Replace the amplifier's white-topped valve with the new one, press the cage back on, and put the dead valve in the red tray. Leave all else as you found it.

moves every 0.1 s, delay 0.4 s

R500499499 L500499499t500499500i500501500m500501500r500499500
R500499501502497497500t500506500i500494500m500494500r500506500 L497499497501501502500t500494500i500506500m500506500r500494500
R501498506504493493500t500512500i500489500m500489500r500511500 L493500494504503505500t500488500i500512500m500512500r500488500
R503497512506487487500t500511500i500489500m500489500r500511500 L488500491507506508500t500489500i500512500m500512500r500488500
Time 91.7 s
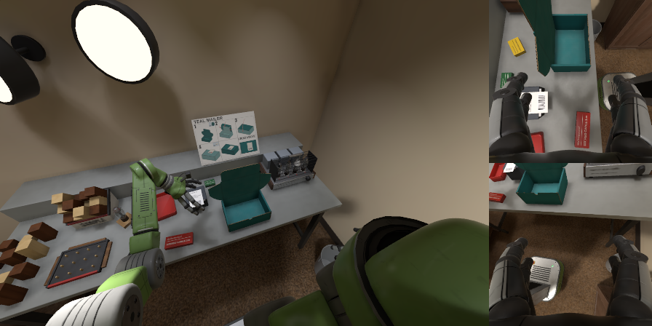C542 R596657312456574550585516550126t518426647i518574647m482574647r482426647e550621260 L447655363556581517528500404126t518574647i518426647m482426647r482574647e432627282

R504497517508482481500t500509499i500490499m500490499r500510499 L483500488509508511500t500491500i500511500m500511500r500489500
R504497520509478478500t500506500i500489500m500489500r500511500 L479500486510510515500t500494500i500511500m500511500r500489500
R505496522510476477500t500505500i500489500m500489500r500511500 L476501484511512518500t500495500i500511500m500511500r500489500
R506495523510475476500t500505500i500488500m500488500r500512500 L474501483511514520500t500495500i500511500m500511500r500489500
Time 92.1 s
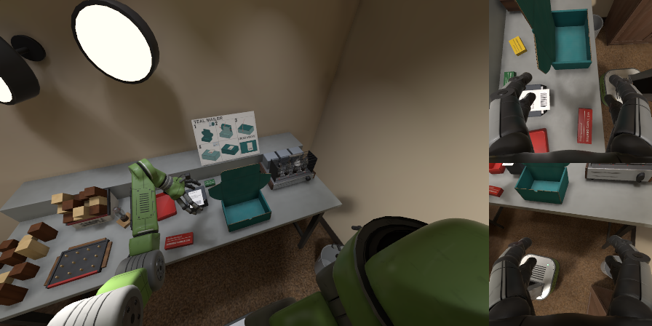C542 R597656316459576550580504560111t518437647i518563647m482563647r482437647e551623260 L444655361551584519523508403110t518563647i518437647m482437647r482563647e433629280

R506496523509474476500t500507500i500489500m500489500r500511500 L473502483511514520500t500493500i500511500m500511500r500489500
R505496523507474476500t500508500i500489500m500489500r500511500 L473501483510514520500t500492500i500511500m500511500r500489500
R505496523506474477500t500508500i500488500m500488500r500512500 L473502482508515521500t500491500i500512500m500512500r500488500
R504496523506473477500t500509500i500488500m500488500r500512500e504496508 L473502480507515522500t500491500i500512500m500512500r500488500e502506491
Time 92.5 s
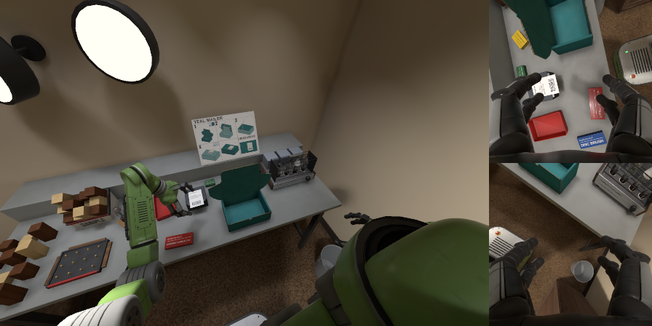C542 R599655326469582548550471582090t518444647i518550647m482550647r482450647e553625263 L434655355533591526501527404090t518556647i518450647m482450647r482550647e434635274

R502496523505473478500t500509500i500488500m500488500r500512500 L472502479506515521500t500491500i500511500m500511500r500490500
R499495522504472478500t500509500i500488500m500488500r500512500 L471502477504516521500t500492500i500505500m500505500r500495500
R495495521504471479500t500511500i500488500m500488500r500512500 L471503475502517520500t500489500i500504500m500504500r500496500
R489495521504471480500t500512500i500494500m500494500r500506500 L471503473501517519500t500497500i500507499m500507499r500493499
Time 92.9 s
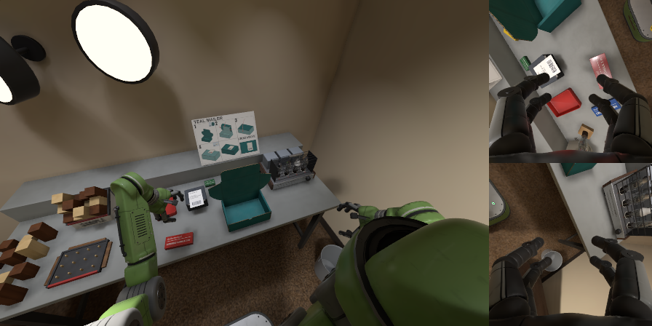C542 R602654337480587545500454589066t518454647i518537647m482537647r482463647e555625266 L421656348511594534471535411065t518545647i518464647m482464647r482536647e435641266

R483495520503470480500t500512500i500495500m500495500r500505500 L472502472499517518500t500486497i500522494m500522494r500477494
R476495519502469482500t500503499i500497499m500497499r500503499 L472502471498517517500t500496500i500499500m500499500r500500499
R469495518502469483500t500508497i500484495m500484495r500516495e492504503 L472503471496516515500t500497500i500494501m500494501r500506501
R462495517503469485500t500503500i500499500m500499500r500501500e490504501 L474503470495516513500
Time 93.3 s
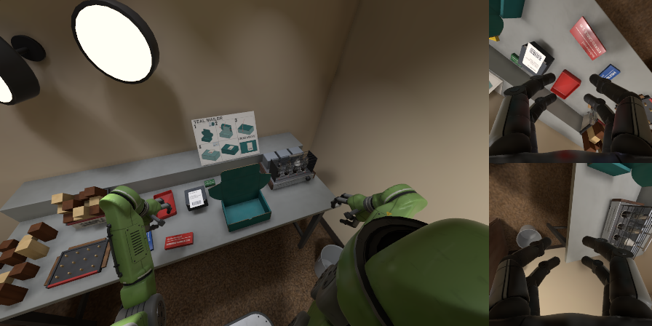C542 R600653347488590543448458574040t518468647i518524647m482524647r482476647e555624270 L408658338492592538440526424047t518534647i518471647m482471647r482529647e436646256

R455495516503469487500t500503501i500503501m500503501r500497501 L475502469494516512500
R450495513503470489500t500502501 L476502468493516511500
R449495511503472491500 L476502468493515510500i500499500m500499500
R448495509503474493500e492504500 L476502468492515510500e499503494
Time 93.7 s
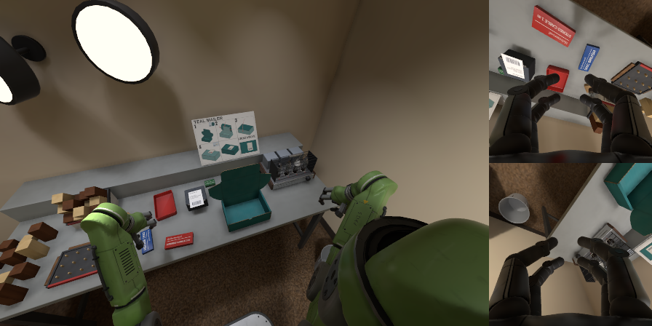C542 R587651355492591541411475539022t518477645i518514644m482514644r482486644e552625271 L396659325481591538419507442041t518529646i518472646m482472646r482528646e437649248

R448495509504475494500e493506501 L476502468492516510500
R448495509504476495500e493503501 L477502469492516509500e500503494
R448495508504476495500 L476501469492515509500e498502491
R448496507504476494500 L476502468491516509500
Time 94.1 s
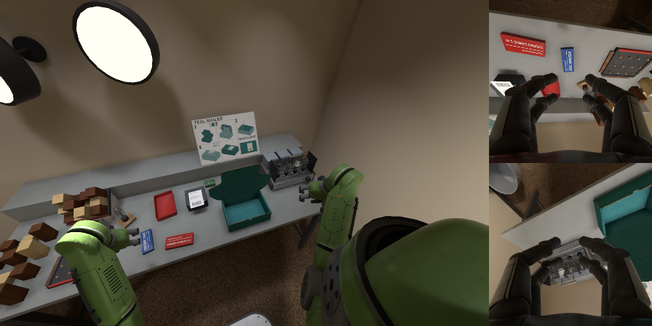C542 R565650361489591541401489497027t518478646i518521646m482521646r482479646e548625270 L385660312475591533408488463042t518529646i518471646m482471646r482529647e437650242

R448494508505475494500 L476502468491516508500
R448494507506474494500 L477502468491516507500
R448493505507474493500 L477502468490516506500
R448493503507472492500 L477502468490517506500
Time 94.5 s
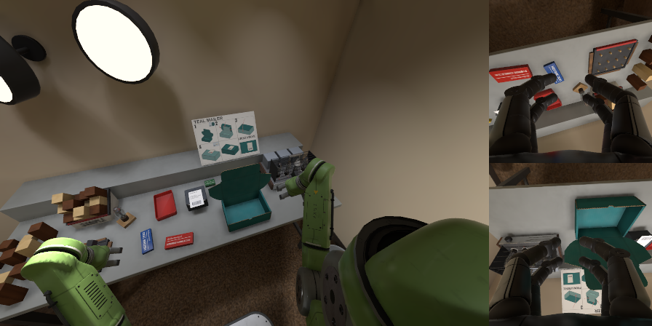C542 R542647365482590541408500461027t518478646i518521646m482521646r482479646e544625271 L374661298471591529404473489043t518529646i518471646m482471646r482529647e436651237

R448491501507471491500 L477501468490517505500
R448490499508470490500 L477501468489517504500
R448488498509469489500 L477501468489518504500
R449488495509468489500 L477501468489519503500
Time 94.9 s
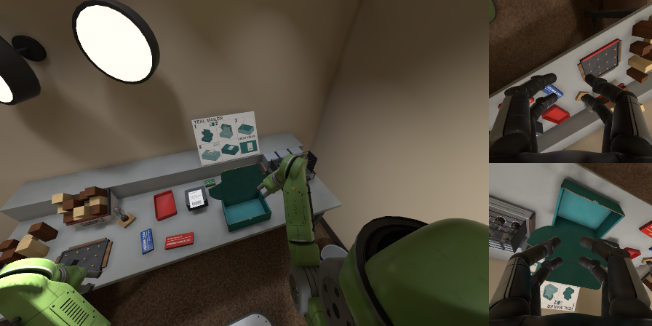C542 R521645368477589541428513432027t518478646i518521646m482521646r482479646e542625274 L365662286469592525407465514043t518529646i518471646m482471646r482529647e435651235

R452487493509468489500 L477502468489519501500
R454486492509467488500 L477502468489519500500
R455486491509467488500 L477501468489519500500
R456486490509468488500e481495511 L478501468490519500500
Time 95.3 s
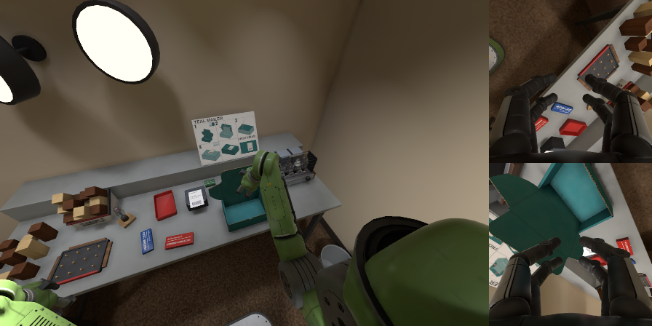C542 R495640367473588539476533409027t518478646i518521646m482521646r482479646e535621279 L354663270470594518419465547043t518529646i518471646m482471646r482529647e429650234

R457485490510468488500e479495511 L478501468490520499500e491496497
R458486490509468489500 L480501470491519499500
R461487490508470489500 L482500474492516499500
R468489491507475491500 L487500480494512499500
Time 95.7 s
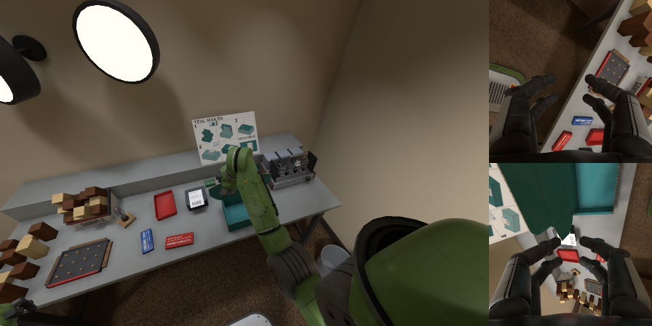C542 R475635364471588537528545415027t518478646i518521646m482521646r482479646e528618283 L343664256475596511437475573043t518529646i518471646m482471646r482529647e420647232

R477491493506482494500 L492499485495509499500
R488495496503489498500 L496498491497505500500
R497497498501496500500
R502499499
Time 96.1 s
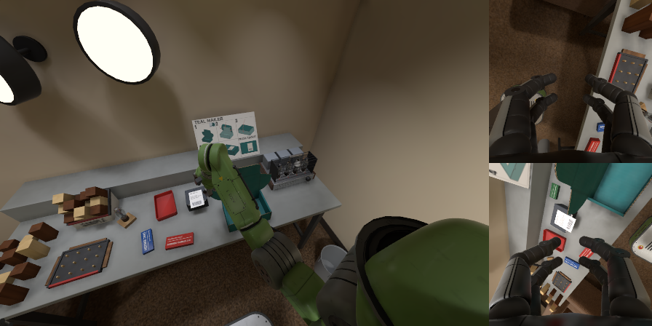C542 R458630360471589535568545443027t518478646i518521646m482521646r482479646e519613287 L335666245480598506456486589043t518529646i518471646m482471646r482529647e414644230

hold
hold
hold
hold
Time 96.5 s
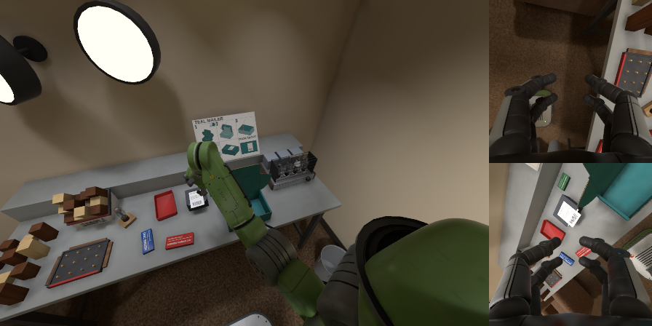C542 R454629359470589535575545451027t518478646i518521646m482521646r482479646e518611287 L334666243480598504460488591043t518529646i518471646m482471646r482529647e412644230

R502499499
L502498499
hold
hold
hold
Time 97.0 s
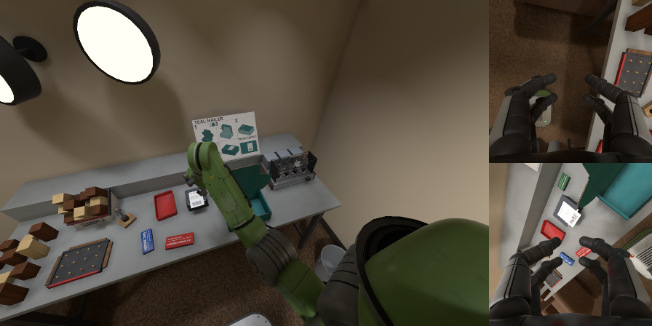C542 R454629359469589535574545451027t518478646i518521646m482521646r482479646e518612287 L334666243480598504460488591043t518529646i518471646m482471646r482529647e412644230

B501500499
B506500494
B515500486
B525499477
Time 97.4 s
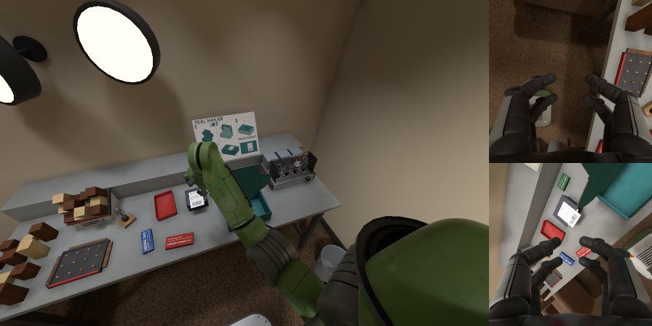C542 R454629359469589535574545451027t518478646i518521646m482521646r482479646e518612287 L334666243480598504460488591043t518529646i518471646m482471646r482529647e412644230

B534498468
B541498461
B547498456
B550497452
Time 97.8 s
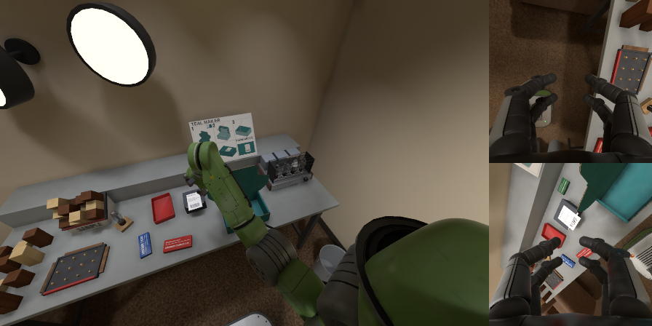C542 R454628360469588535574546451027t518478646i518521646m482521646r482479646e517612290 L334665244480598505460487591043t518529646i518471646m482471646r482529647e411644233

B551497451
B550497452
B547497455
B542498460
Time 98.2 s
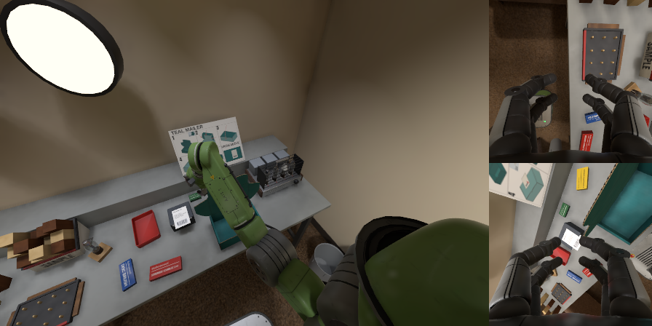C542 R454629359469589535574545451027t518478646i518521646m482521646r482479646e518612285 L334666243480598504460488591043t518529646i518471646m482471646r482529647e413644226

B536499466
B528499473
B519499482
B509500492
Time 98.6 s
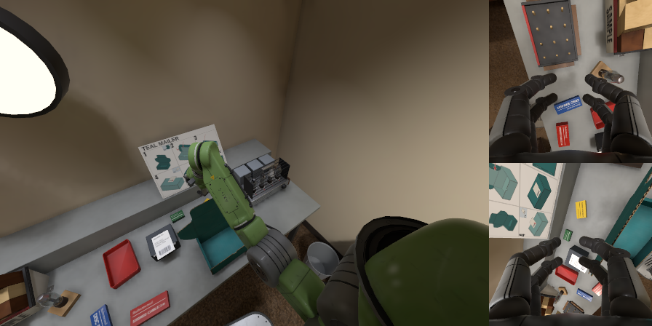C542 R454629358469589535574545451027t518478646i518521646m482521646r482479646e518612285 L334666242480598504460488591043t518529646i518471646m482471646r482529647e413644229

hold
hold
hold
hold
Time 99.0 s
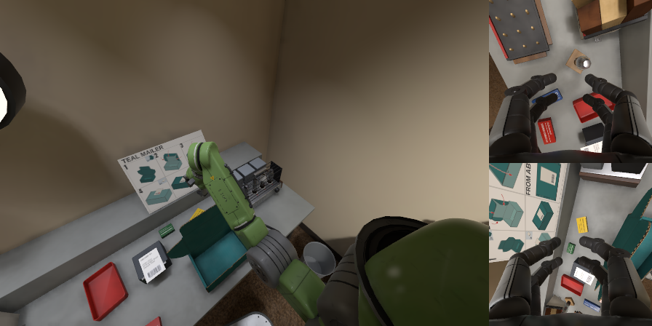C542 R454629357469589535574545451027t518478646i518521646m482521646r482479646e519612284 L334666241480598503460489591043t518529646i518471646m482471646r482529647e413644227

hold
hold
hold
hold
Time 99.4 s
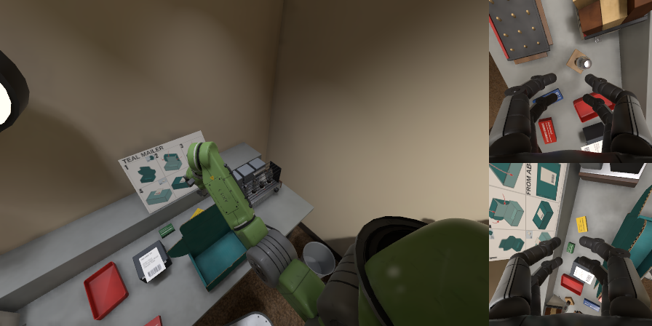C542 R454628359469589535574545451027t518478646i518521646m482521646r482479646e518612288 L334666243480598504460488591043t518529646i518471646m482471646r482529647e412644231

hold
L497503501499503498500
L492509505498506496500
L486515509498510495500
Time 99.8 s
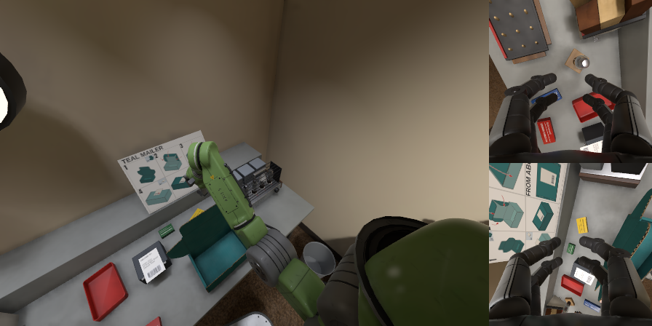C542 R454629359469589535574545451027t518478646i518521646m482521646r482479646e518612286 L334666242480598504460488591043t518529646i518471646m482471646r482529647e412644229

L482520510497513493500
L480522511497514492500
L480523511497515492500
L484526509498517494500
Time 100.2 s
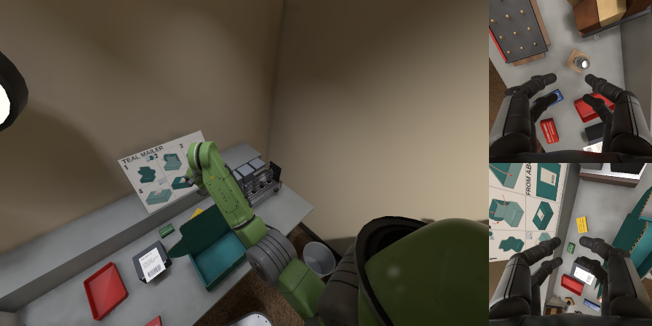C542 R454629359469589535574545451027t518478646i518521646m482521646r482479646e518612287 L330670245486599503468492594043t518529646i518471646m482471646r482529647e407641231

L491530505499517497500
L497531502500516499500
L500528500501515501500t500497500i500503500m500503500r500497500
L502523499501510501500t500495500i500505500m500505500r500495500
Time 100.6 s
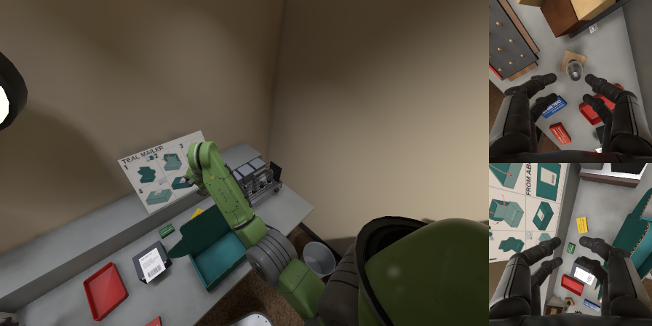C542 R454629359469589535574545451027t518478646i518521646m482521646r482479646e518612287 L322681249499600500490500599043t518529646i518471646m482471646r482529647e397633234

L502516499500505501500
L501508499t500495500i500505500m500505500r500495500
Lt500495500i500505500m500505500r500495500
Lt500495500i500505500m500505500r500495500
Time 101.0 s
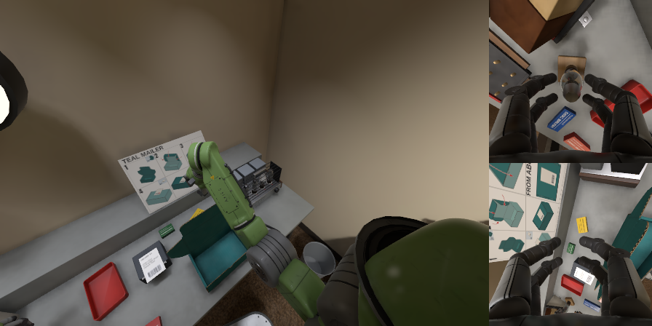C542 R454629359469589535574545451027t518478646i518521646m482521646r482479646e518612287 L321694250501600500510500599038t518527646i518473646m482473646r482527647e396633235

Lt500495500i500505500m500505500r500495500
Lt500501500i500505500m500505500r500495500
Lt500501500i500499500m500499500r500498500
Lt500489496i500515495m500514495r500486495
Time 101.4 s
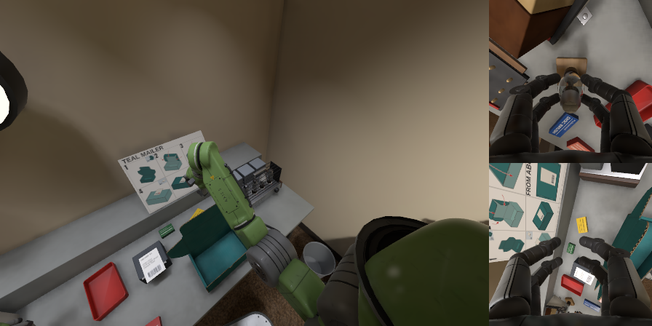C542 R454629359469589535574545451027t518478646i518521646m482521646r482479646e518612287 L321696250500600500512500599026t518521647i518478647m482479646r482521646e397633235

Lt500479492i500526488m500526488r500474488
L501498500t500479491i500529486m500528486r500472486
L501491500m500526488
L502483499r500475488
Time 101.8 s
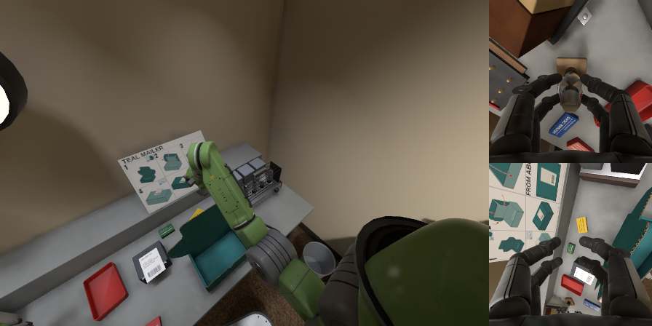C542 R454629359469589535574545451027t518478646i518521646m482521646r482479646e518612287 L321696250500600500512500599024t518520646i518480647m482481646r482519647e397633235

L502475499
L503468500501499501500t499480491i500529486m500527487r500473487
L509460502502498505500t499478489i500532483m500530484r500470484
L517457504503497510500t499475488i500536481m500533482r500466482
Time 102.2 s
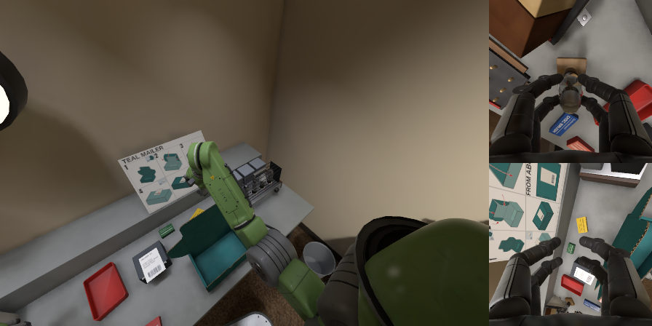C542 R454629359469589535574545451027t518478646i518521646m482521646r482479646e518612287 L321693250500600500512500599020t519518646i518482646m482483645r482516645e397633235

L523459505504495514500t499474487i500537479m500535481r500465480
L526462506505494515500
L529461507506494514500
L530459508507493513500
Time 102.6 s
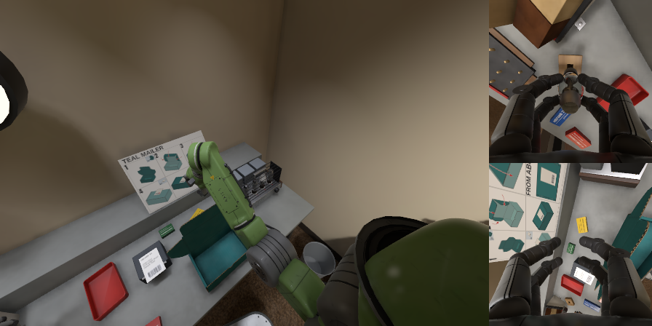C542 R454629359470589535574545451027t518478646i518521646m482521646r482479646e518612287 L324677251491600503509498600019t519517646i518482646m482484645r482516645e402637234

L529459508506493510500
L527462507505494508500
L521470506504496505500
L515479504503497503500
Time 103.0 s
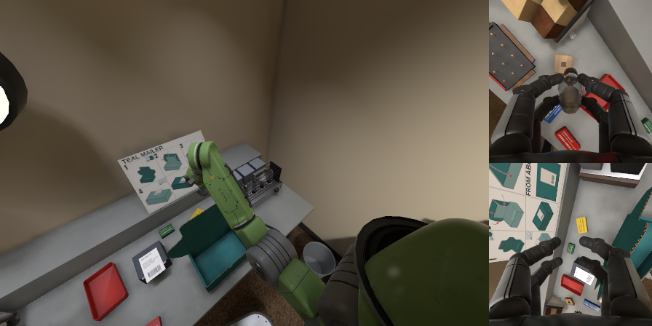C542 R454629359469589535574545451027t518478646i518521646m482521646r482479646e518612287 L335660254468594509501490600019t519517646i518482645m482484645r482516645e416645233

L508489502
L503496500501500500500t499477489i501534482m501531484r501469484
Lt499482492i501527488m501524489r501476489
Li501527488m501524489r501476489
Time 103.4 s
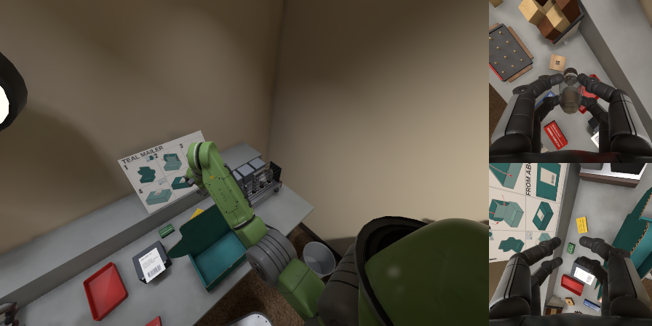C542 R454629359469589535574545451027t518478646i518521646m482521646r482479646e517612287 L343647257459590512495484599019t519517646i518482645m482484645r482516645e420646233

Li501527488m501524489r501476489 B501499499
Li501527487m501524489r501476488 B505495494
L502499500 B513486486
B523475476
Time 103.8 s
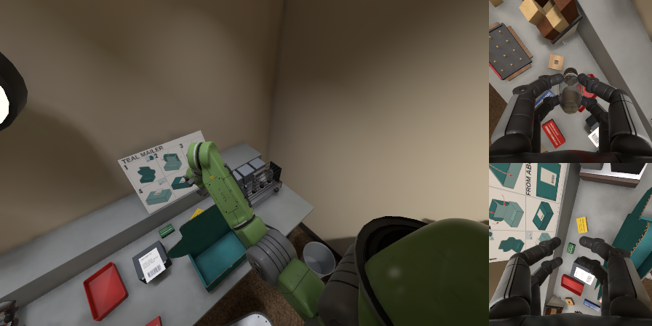C542 R454629359469589535574545451027t518478646i518521646m482521646r482479646e518612287 L344646257459590513495483598019t519517646i518482646m482484645r482516645e420645233

B531466468
B536460461
B539456457
Li501527487m501524489r501476489 B540454456
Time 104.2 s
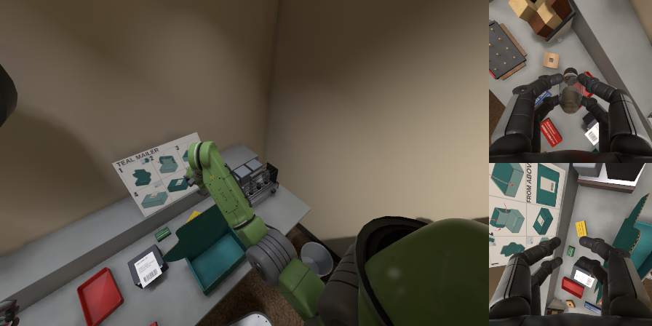C541 R455628360470588536575545451027t518478646i518521646m482521646r482479646e520612291 L345647259459590514495482598020t519517646i518482646m482484645r482516645e423646237

B539456458
B535461462
Li501527487m501524489r501476489 B528469469
Li501527487m501524489r501476489 B520477477
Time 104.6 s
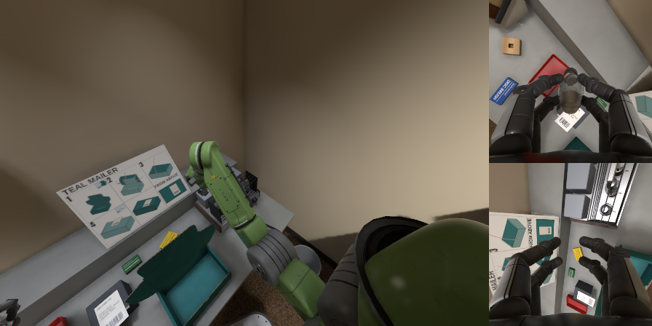C542 R454629359469589534574545450027t518478646i518521646m482521646r482479646e518612285 L344646257459590513495484599020t519517646i518482646m482484645r482516645e421645232

Li501527487m501524489r501476489 B512487487
Li501527487m501524489r501476489
Li501527487m501524489r501476489
Li501527487m501524489r501476489
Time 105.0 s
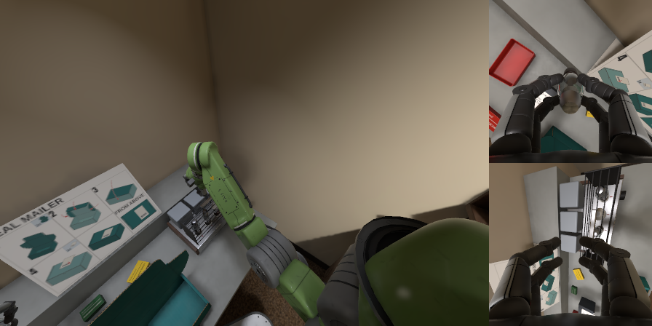C542 R454629357469589534574545451027t518478646i518521646m482521646r482479646e517612284 L344646256459590513495484599020t519517646i518482646m482484645r482516645e419645230

Li501527487m501524489r501476489
Li502527487m502524489r502476489
Li502527487m502524489r502476489
Li502527487m502524489r502476489
